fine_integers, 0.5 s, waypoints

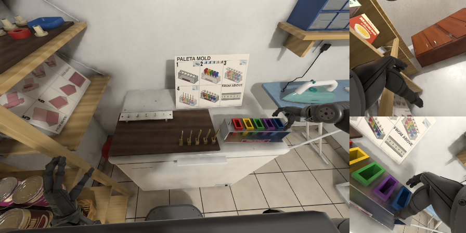R 466 -525 107, 0 1 -100, 100 -4 0, 72, tips 13 -3 104, 20 81 105, 6 82 105, -8 34 53, -18 33 48. L 263 269 215, 99 -15 6, 1 -30 -95, 81, tips 13 10 103, 18 -89 104, 3 -90 105, -11 -90 102, -24 -88 86. Base. Head -3 50. Camera 127 -6 587, 64 -3 -77, -5 -100 0
46577,-52534,10710,-22556,-21756,-69,7216,1277,-304,10444,2049,8116,10541,568,8228,10510,-845,3368,5269,-1792,3277,4803,26250,26880,21467,-13237,11434,-15673,8060,1264,1042,10327,1773,-8908,10424,333,-8957,10524,-1053,-9005,10213,-2363,-8793,8571,0,0,0,-501,8804

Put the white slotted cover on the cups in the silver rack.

48396,-43252,14778,-22541,-21767,-72,7180,1289,-240,10444,2042,8115,10544,568,8126,10509,-845,3368,5469,-1752,3294,4937,26212,26905,21469,-13250,11432,-15678,8060,1265,1033,10331,1773,-8902,10426,332,-8952,10525,-1055,-9012,10209,-2364,-8790,8573,-3,0,4,-474,8804
